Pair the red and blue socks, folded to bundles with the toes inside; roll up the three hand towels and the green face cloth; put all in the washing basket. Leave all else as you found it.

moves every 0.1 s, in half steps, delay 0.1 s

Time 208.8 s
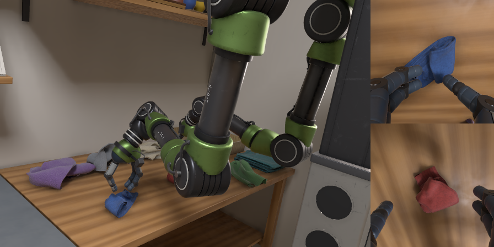C513 R513606560500600500564500423116t500433645i512567647m488567647e591565492 L464611489494599508420500440029t500524646i512477647m488478647e518564417

L499496497
hold
hold
L496510491499500497500m500499500
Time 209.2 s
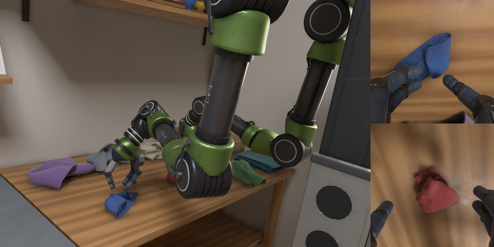C513 R513606560500600500564500423116t500433645i512567647m488567647e590565492 L463609489490599509421497439029t500524646i512477647m488478647e518564416

L493520481498500496500t500501500i500499500
L492530476494500494500m500499500
L490532475494500494500t500501500i500498500m500498500
L491532477494500494500
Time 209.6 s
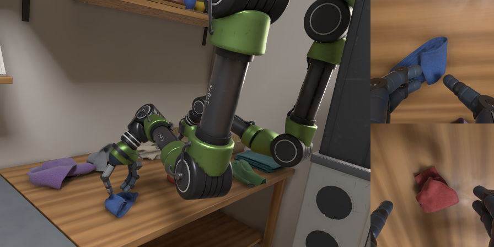C513 R513606560500600500564500423116t500433645i512567647m488567647e591565492 L462613486492599507421498439031t500525646i512477647m488477647e518564415

L491532480495500492500m500499500
L494532484495500492500
L496530491494500494500
L499530494494500494500
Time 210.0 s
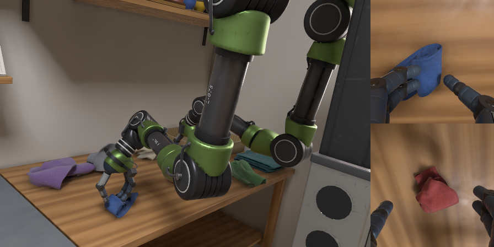C513 R513606560500600500564500423116t500433645i512567647m488567647e591565492 L461619483497600504421500439033t500525646i512475647m488475647e517564415

L499530497494500494500
L501520498
hold
L501502498
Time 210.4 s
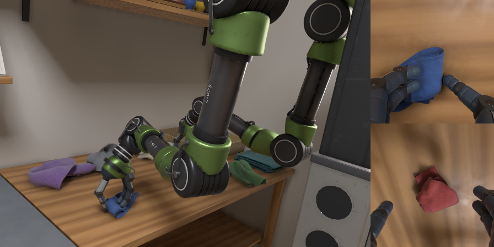C513 R513606560500600500564500423116t500433645i512567647m488567647e591565492 L461623483500600501421500439033t500525646i512475647m488475647e516564417

hold
hold
L501502498
hold
L501504498
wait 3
L501504498
hold
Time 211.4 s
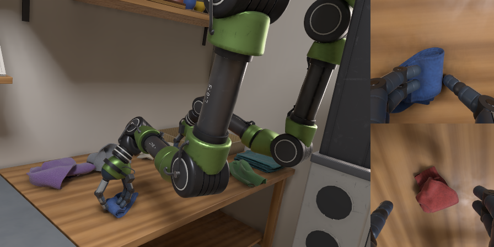C513 R513606560500600500564500423116t500433645i512567647m488567647e591565492 L461624483500600501421501439032t500525646i512475647m488476647e516564417

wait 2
Lt500497499i500501500m500501500
L503504499t500494498i500504499m500504499
Lt500498499i500501500m500501500
L503504499t500494498i500505499m500505499
L503504499t500486495i500511497m500511497
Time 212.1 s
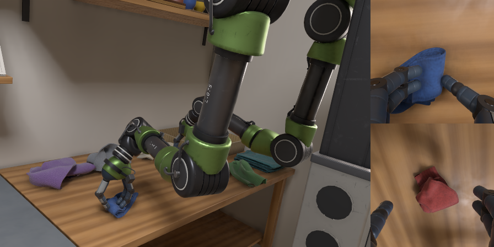C513 R513606560500600500564500423116t500433645i512567647m488567647e590565492 L461624483500600501421501439027t500521645i512477646m488477646e516564417

L504504500t500478490i500518494m500518494
Lt500480491i500517494m500518494
Lt500486494i500513496m500513496
L503502499i500512496m500512496
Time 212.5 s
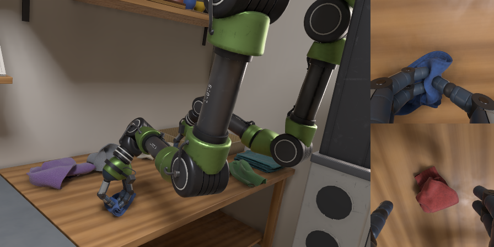C513 R513606560500600500564500423116t500433645i512567647m488567647e590565492 L461625483500600501421500439002t500507639i512488643m488488643e516564418

L504502500t500487495m500512496
L504504500t500486494i500513495m500513496
L504504500
Li500514495m500514495
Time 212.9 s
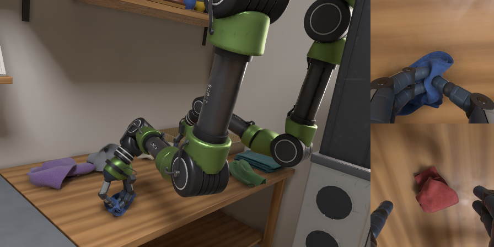C513 R513606560500600500564501423116t500433645i512567647m488567647e590565492 L462625484500600501421500439002t500507641i512488644m488489644e516564418

L504504500t500485493
hold
L504504500t500484492i500514494m500514494
Li500515494
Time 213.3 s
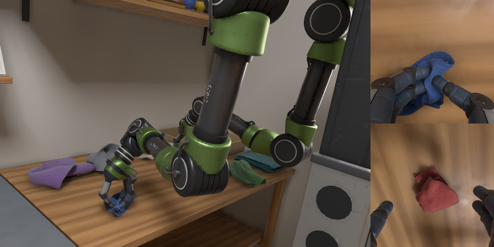C513 R513606560500600500564500423116t500433645i512567647m488567647e590565492 L462625484500600501421500439001t500507641i512489644m488489644e516564418

Lm500515494
L504504498
hold
hold
Lt500483491
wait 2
L505492503500498504500
L509480508501496510500
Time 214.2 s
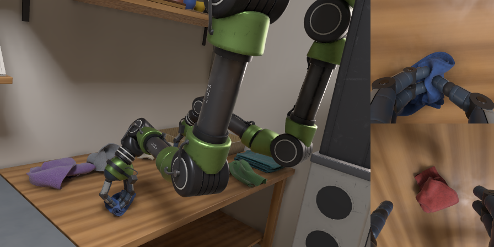C513 R513606560500600500564500423116t500433645i512567647m488567647e590565492 L462625484499600501421500439001t500507641i512489645m488489644e516564418

L513470513502494515500
L514466516501494517500i500515493
L516468520501490520500
L519474526502484523500
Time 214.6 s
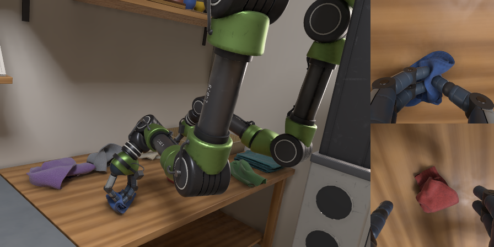C513 R513606560500600500564500423116t500433645i512567647m488567647e590565492 L464620487491600501423494436001t500507641i512489645m488489645e517564418

L520480532501480524500
L521488535501480524500
L521496535499480523500
L521504535500480522500
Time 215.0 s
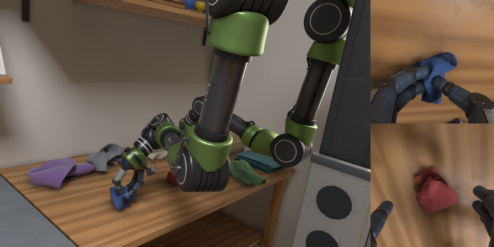C513 R513606560500600500564500423116t500433645i512567647m488567647e591565492 L467617492476597500433484428001t500507641i512489645m488489645e518563422

L517512532500480519500
L516516531501480517500
L513516525501486510500
L509514515501492506500
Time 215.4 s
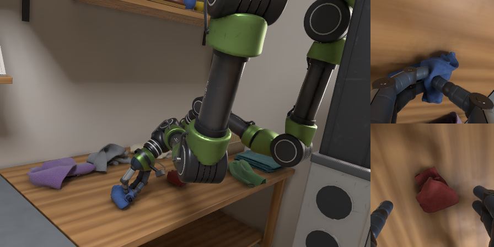C513 R513606560500600500564500423116t500433645i512567647m488567647e591565492 L470619498465594496444476420000t500507641i512489645m488489645e518562429

L505512510502496501500
L505512508
hold
hold
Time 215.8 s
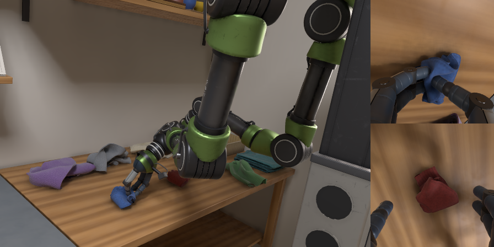C513 R513606560500600500564500423116t500433645i512567647m488567647e591565492 L471622500464593496447476419000t500507641i512489645m488489645e517561433

hold
L499500497500498500500
hold
hold
hold
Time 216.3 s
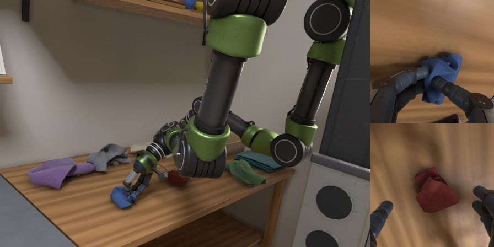C513 R513606560500600500564500423116t500433645i512567647m488567647e591565492 L471622500465593496447476419000t500507641i512489645m488489645e517560433

L501496498502502497500t500484492
L502496501504504493500t500486494i500513495m500513495
L502494501505504492500t500490496i500510496m500510496
L502494501505504492500t500491496i500509496m500509496
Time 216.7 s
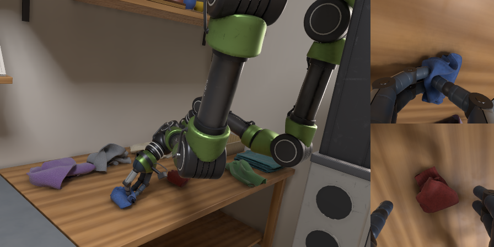C513 R513606560500600500564500423116t500433645i512567647m488567647e591565492 L471622501466594497446478419000t500507641i512489645m488489645e517561433

L502494501505504492500t500495498i500506498m500506498
L502494501505504492500t500505502i500499500m500499500
L502494501506504490500t500511503i500494501m500494501
L500494500506504490500t500512503i500493501m500493501
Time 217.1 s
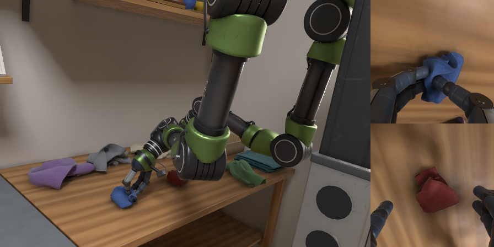C513 R513606560500600500564500423116t500433645i512567647m488567647e591565492 L471621501472596501443484420004t500510643i512488645m488488645e517561431

L501496503508504491500t500511502i500492501m500492501
L504496505511504490500
L506496509511504490500
L506496509511504490500t500503500i500497500m500497500
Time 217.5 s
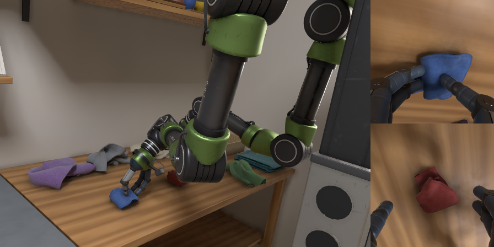C513 R513606560500600500564500423116t500433645i512567647m488567647e591565492 L471620502478597507440492420024t500522645i512480646m488480646e517562429

L506496509511502490500t500502500
L506494509511504490500t500503500i500496500m500496500
L504484505504510493500
L502472501499516497500t500504500i500496500m500496500
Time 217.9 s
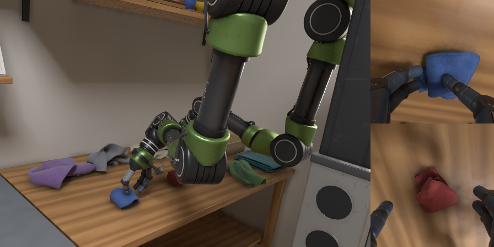C513 R513606560500600500564500423116t500433645i512567647m488567647e591565492 L472620504483598512439499421029t500524646i512478647m488477646e517562428

L500464500496520500500
L498464499494522501500t500504500i500496500m500496500
L497470498494526498500
L493476496492530497500t500503500i500496500m500496500
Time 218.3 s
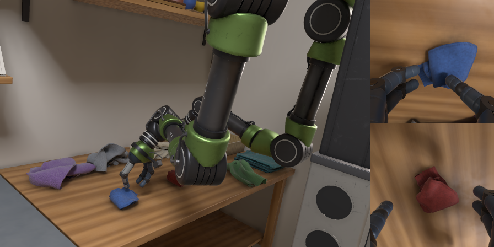C513 R513606560500600500564500423116t500433645i512567647m488567647e591565492 L472614505486598513429499430039t500529646i512473647m488473647e517562427

L490482494492534495500
L488486492492536495500t500503500i500496500m500497500
L487486491492534495500t500503500
L487486491490534496500t500504500i500496500m500497500
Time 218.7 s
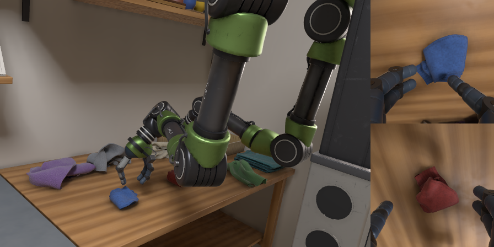C513 R513606560500600500564500423116t500433645i512567647m488567647e591565492 L471611504491599510416498445045t500532646i512469647m488469647e517562426

L488486492490534496500m500497500
L488488492492534495500t500504500i500497500m500496500
L488488492492534495500i500497500
L488488492492534495500t500504500i500496500m500496500
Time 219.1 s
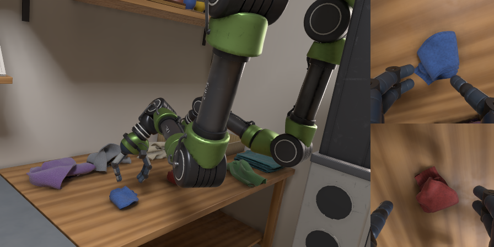C513 R513606560500600500564500423116t500433645i512567647m488567647e591565492 L469609503496600506407498464053t500536646i512466647m488466647e516563425

L488486492492536495500
L489486491493532496500
L493490493494522498500
hold
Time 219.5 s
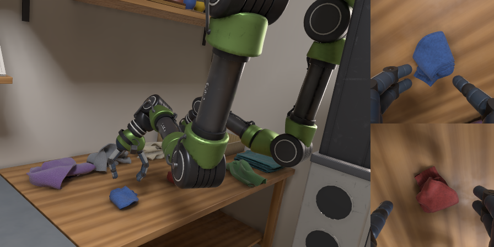C513 R513606560500600500564500423116t500433645i512567647m488567647e591565492 L467607502500600501402500481058t500538646i512463647m488463647e516563424

L501498498500504500500
hold
hold
L499498497500500500500
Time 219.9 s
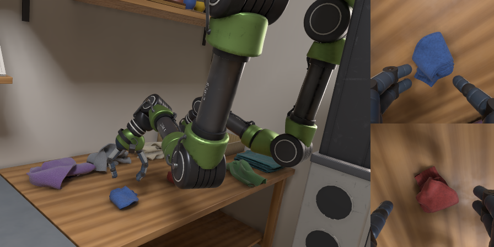C513 R513606560500600500564500423116t500433645i512567647m488567647e591565492 L466607501500600500401500486059t500539646i512463647m488463647e516563424

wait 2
R499500497t500499500 L501500498500508500500t500503500i500497500m500497500
R499500494 L501500498500516500500t500504500i500496500m500495500
R497500493500498500500 L502500497500520500500t500505500i500495500m500494500
R497502493i500501500m500501500 L502500497500522500500m500496500
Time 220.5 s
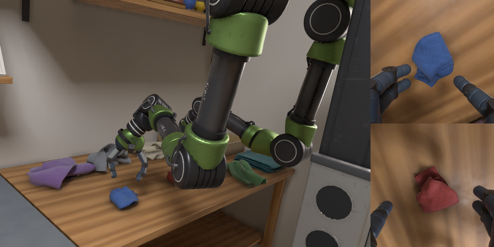C513 R513606560500600500564500423117t500432645i512567647m488567647e591565492 L466607501500600500401500489061t500540646i512461647m488462647e516563423

R497502493 L502500497500522500500t500505500i500494500m500495500
R497502493500498500500t500499500 L500500496500524500500i500496500
R497500493 L499500497502524501500t500506500i500494500m500494500
R498502492500498500500 L499500497502524501500t500504500m500496500
